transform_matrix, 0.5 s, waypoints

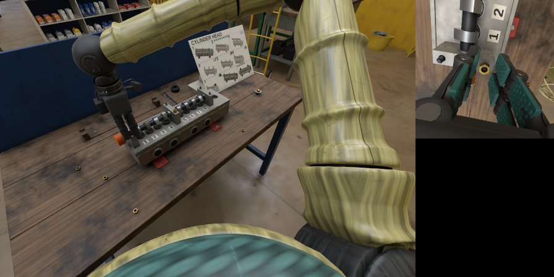R 599 48 176, 1 0 -100, -97 -23 -1, 24. Base. Camera 124 -31 570, 63 -26 -73, -38 -92 0
matrix: 0.231 -0.973 0.005 0.599 -0.973 -0.231 0.003 0.048 -0.001 -0.006 -1.000 0.176; gripper: 0.024
base: 0.000 0.000 0.000

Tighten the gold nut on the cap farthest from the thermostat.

matrix: 0.960 -0.280 0.005 0.599 -0.280 -0.960 0.002 0.049 0.004 -0.003 -1.000 0.176
base: 0.000 0.000 -0.001
